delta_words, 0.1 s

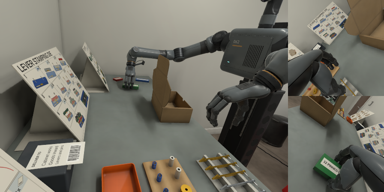R -55 344 1011, -1 100 0, 0 0 -100, 45, tips 17 16 123, 26 77 125, 6 78 124, -15 77 121. L 273 212 397, -1 100 0, 100 1 -9, 57, tips 17 -10 124, 27 -83 125, 6 -83 125, -16 -84 121. Base. Camera 369, 4 38 92, 99 -11 0

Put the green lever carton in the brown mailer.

R right 2 up 42 away 1 tipaway 0 close 15t500516497i499492499m500495499r500497500 L right 0 open 1t500499499i500500500m500500500r500500500 B500500500
